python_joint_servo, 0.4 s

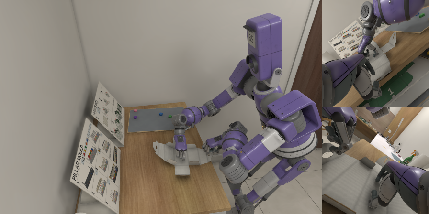R joints 54 26 -34 95 69 -72 -51, 469 -37 0, 3 14 -99, 12 98 14, 17, tips 17 22 105, 17 65 108, 6 44 74, -10 41 66. L joints 85 18 -111 135 4 -109 107, 311 -26 26, 13 -2 -99, -98 13 -13, 11, tips 17 -28 107, 17 -65 108, 7 -44 75, -10 -40 66. Torso joints 406. Base. Camera 690 869 948, -10 -84 -54, -99 13 -3
right.servo_j([0.944, 0.445, -0.594, 1.659, 1.206, -1.262, -0.889])
right.gripper.move(0.017)
right.move_thumb(0.017, 0.022, 0.105)
right.move_index(0.017, 0.065, 0.108)
right.move_middle(0.006, 0.044, 0.074)
right.move_ring(-0.010, 0.041, 0.066)
left.servo_j([1.487, 0.309, -1.937, 2.353, 0.070, -1.900, 1.860])
left.gripper.move(0.011)
left.move_thumb(0.017, -0.028, 0.107)
left.move_index(0.017, -0.065, 0.108)
left.move_middle(0.007, -0.044, 0.075)
left.move_ring(-0.010, -0.040, 0.066)
torso.move(0.406)
base.move(0.000, 0.000, 0.000)

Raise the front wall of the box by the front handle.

right.servo_j([0.935, 0.446, -0.592, 1.656, 1.207, -1.255, -0.893])
right.gripper.move(0.020)
right.move_thumb(0.019, 0.020, 0.107)
left.servo_j([1.524, 0.332, -1.868, 2.312, 0.130, -1.833, 1.810])
left.gripper.move(0.008)
left.move_thumb(0.017, -0.031, 0.105)
left.move_index(0.017, -0.063, 0.108)
left.move_middle(0.007, -0.044, 0.074)
left.move_ring(-0.010, -0.040, 0.065)
